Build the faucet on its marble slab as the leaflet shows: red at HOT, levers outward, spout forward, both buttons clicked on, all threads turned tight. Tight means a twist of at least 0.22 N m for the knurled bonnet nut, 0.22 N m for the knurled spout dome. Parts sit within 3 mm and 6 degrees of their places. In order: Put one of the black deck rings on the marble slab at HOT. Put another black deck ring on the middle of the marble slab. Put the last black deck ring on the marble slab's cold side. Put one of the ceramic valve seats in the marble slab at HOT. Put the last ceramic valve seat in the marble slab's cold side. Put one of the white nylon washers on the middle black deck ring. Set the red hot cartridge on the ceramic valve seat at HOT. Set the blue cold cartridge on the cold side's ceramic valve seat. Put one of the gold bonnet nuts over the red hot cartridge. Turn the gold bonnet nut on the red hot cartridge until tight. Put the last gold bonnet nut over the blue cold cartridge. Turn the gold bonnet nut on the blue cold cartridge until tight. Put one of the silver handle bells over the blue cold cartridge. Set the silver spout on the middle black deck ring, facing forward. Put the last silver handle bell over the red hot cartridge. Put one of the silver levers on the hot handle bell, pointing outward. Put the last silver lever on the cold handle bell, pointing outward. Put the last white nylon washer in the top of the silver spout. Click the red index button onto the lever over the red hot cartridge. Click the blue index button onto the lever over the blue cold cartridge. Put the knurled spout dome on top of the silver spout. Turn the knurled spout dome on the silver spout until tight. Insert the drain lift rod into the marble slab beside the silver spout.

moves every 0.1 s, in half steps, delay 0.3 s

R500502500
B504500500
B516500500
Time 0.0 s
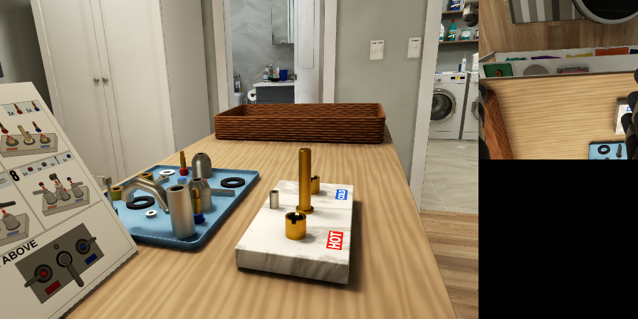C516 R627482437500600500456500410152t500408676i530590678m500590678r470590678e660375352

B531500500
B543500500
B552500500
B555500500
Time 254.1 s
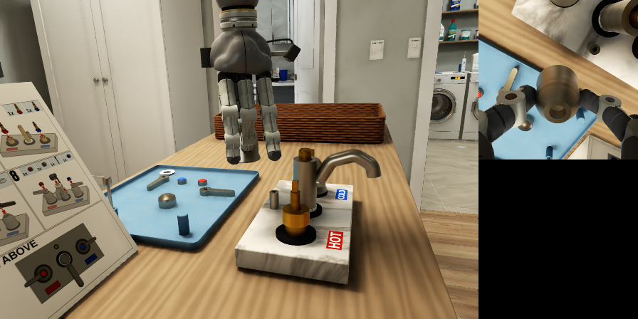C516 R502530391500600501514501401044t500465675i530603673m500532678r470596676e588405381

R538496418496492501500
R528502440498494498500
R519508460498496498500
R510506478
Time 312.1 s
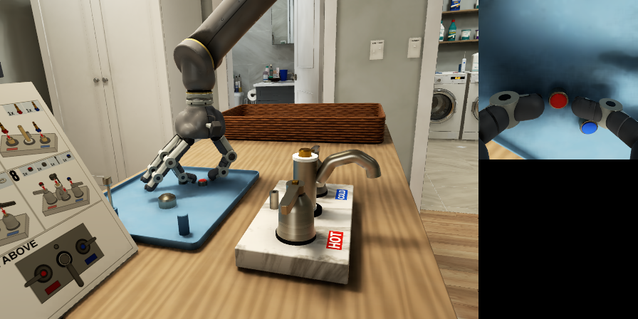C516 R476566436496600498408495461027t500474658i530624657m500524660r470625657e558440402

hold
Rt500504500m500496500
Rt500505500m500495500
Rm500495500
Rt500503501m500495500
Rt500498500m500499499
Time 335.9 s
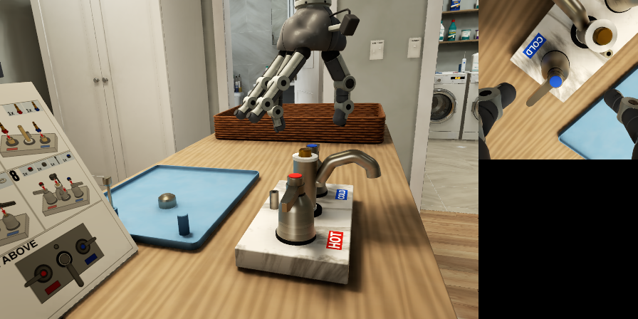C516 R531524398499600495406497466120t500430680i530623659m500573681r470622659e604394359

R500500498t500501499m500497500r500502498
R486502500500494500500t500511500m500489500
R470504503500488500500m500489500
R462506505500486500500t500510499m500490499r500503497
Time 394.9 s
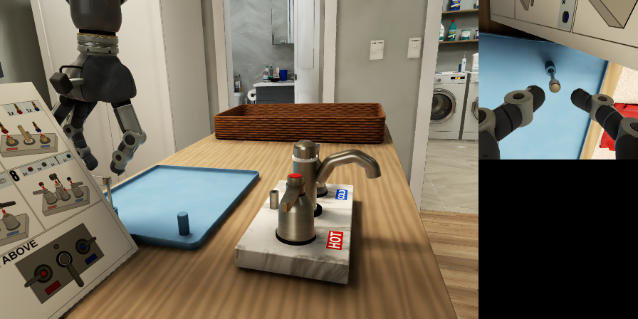C516 R440537390487599504404486524028t500473676i530622660m500524678r470619662e545434376

R504528499
R504526497
R504522497
R504516499e478542512
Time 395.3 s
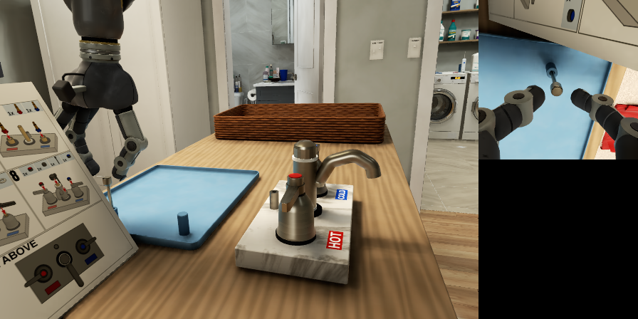C516 R440541390487599504404486525028t500473676i530622660m500524678r470619662e545434377

hold
hold
hold
hold
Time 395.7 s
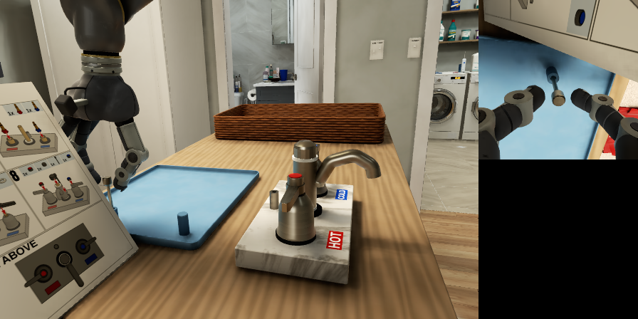C516 R440545390487599504404486525028t500473676i530622660m500524678r470619662e544437378

Rt500504500i500503497m500496500
Rt500505500m500495500
Rm500495500
Rt500505500m500495500
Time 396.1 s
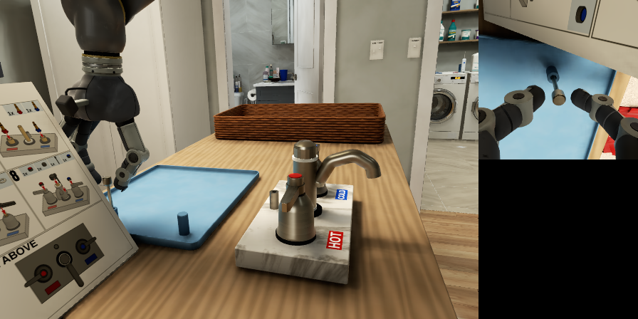C516 R440545390487599504404486525028t500473676i530622660m500524678r470619662e544437378

Rt500505500m500495500
Rm500495500
Rt500505500m500495500
Rt500501500m500497499
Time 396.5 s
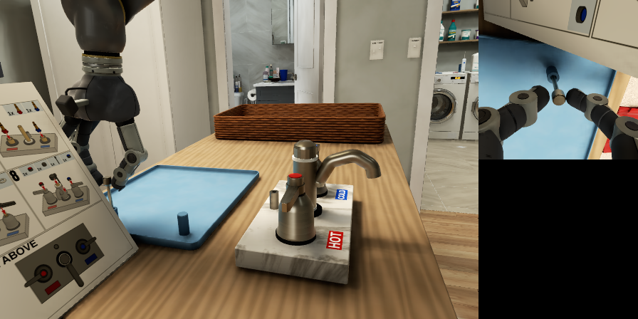C516 R440545390487599504404486525016t500479676i530621660m500518678r470619662e544437378

Rt500505498i500501499m500491496r500504497
Rt500509496i500497502m500484493r500499500
Rt500511495i500493505m500483492r500495504
Rt500511496i500493505m500483493r500492506
R502496498t500511496i500496503m500483493r500492506
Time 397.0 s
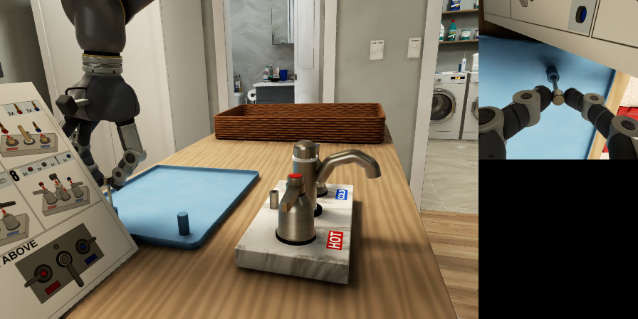C516 R440545390487599504404486525010t500481676i530620661m500515678r470620661e544437378

R502490498i500499500r500492505
R504484499i500501499r500492505
R504476499i500501499r500492505
R504468499r500492505
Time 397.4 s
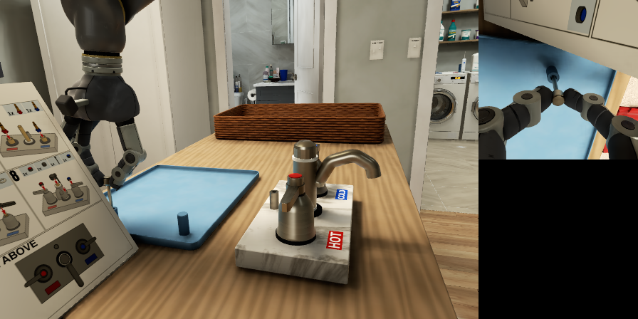C516 R440545390487599504404486525009t500482675i530608670m500514678r470613667e544437378

R504460497
R504452497
R504444499
R504436499
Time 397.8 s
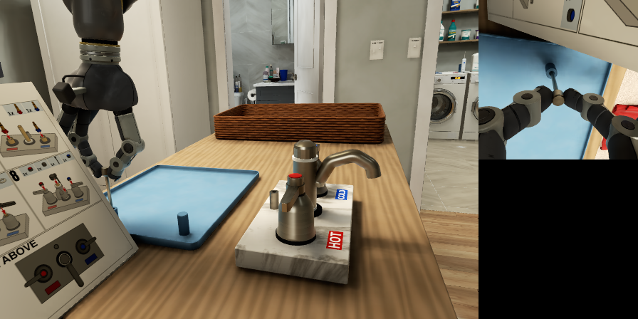C516 R440538390487599504404486525009t500482675i530603673m500514678r470602674e546434377

R506434499
R504434499
R504440499
R504448499
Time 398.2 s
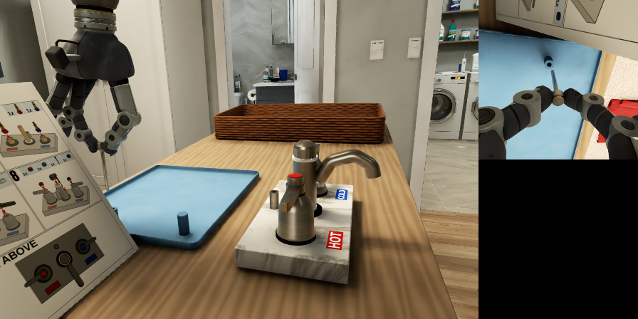C516 R440527390487599504404486524009t500482675i530603673m500514678r470600675e548430376

R506472497
hold
R504502499
hold
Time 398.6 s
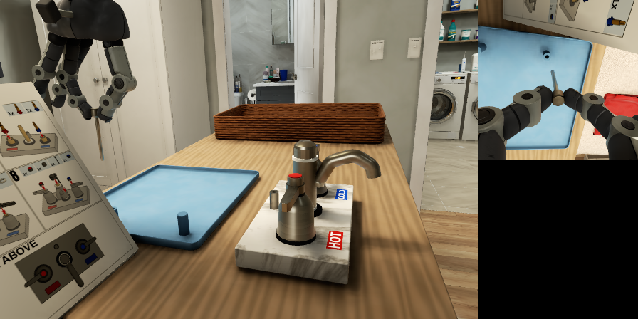C516 R440514390487599504404486525009t500482675i530603673m500514678r470600675e550426374

R510500498500502500500
R532502496500516500500
R558504494500532500500
R582508492500546500500
